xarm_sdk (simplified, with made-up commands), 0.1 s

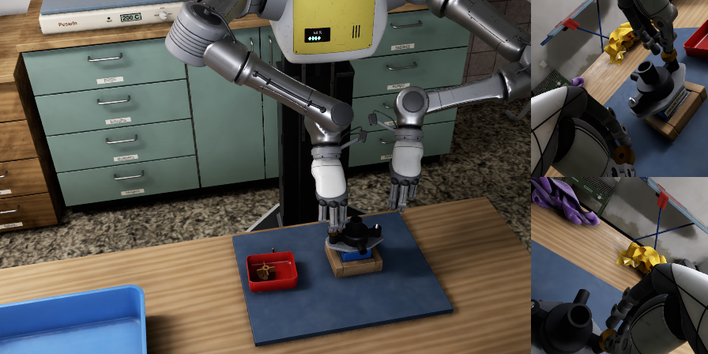R 607 -98 144, 0 -1 -100, 100 -9 0, 5, tips 17 40 134, 26 62 136, 6 61 135, -11 43 71. L 537 68 127, 0 0 -100, -96 28 0, 17, tips 16 -33 134, 26 -66 135, 7 -66 135, -11 -47 60. Base. Camera 1642 -367 1061, -80 9 -59, 13 99 -3
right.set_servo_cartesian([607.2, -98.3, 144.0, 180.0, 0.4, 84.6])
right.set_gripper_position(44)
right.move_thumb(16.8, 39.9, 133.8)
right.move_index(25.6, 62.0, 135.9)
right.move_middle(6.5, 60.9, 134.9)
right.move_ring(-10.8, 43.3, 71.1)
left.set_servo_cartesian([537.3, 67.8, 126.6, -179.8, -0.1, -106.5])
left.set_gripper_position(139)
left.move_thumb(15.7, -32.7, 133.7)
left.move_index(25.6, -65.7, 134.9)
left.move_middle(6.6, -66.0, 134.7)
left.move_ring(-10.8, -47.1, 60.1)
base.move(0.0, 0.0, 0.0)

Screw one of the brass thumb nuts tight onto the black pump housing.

right.set_servo_cartesian([607.0, -99.8, 144.3, 180.3, -0.1, 113.0])
right.set_gripper_position(49)
right.move_thumb(16.9, 39.6, 134.8)
right.move_index(25.5, 62.2, 136.0)
right.move_middle(6.5, 61.3, 134.9)
right.move_ring(-10.8, 43.3, 71.2)
left.set_servo_cartesian([537.5, 67.9, 126.2, -179.8, -0.1, -106.4])
left.set_gripper_position(19)
left.move_thumb(7.7, -60.8, 123.6)
left.move_index(23.5, -49.8, 129.0)
left.move_middle(6.2, -55.4, 130.0)
left.move_ring(-10.8, -47.2, 60.1)
base.move(0.1, -0.1, 0.0)
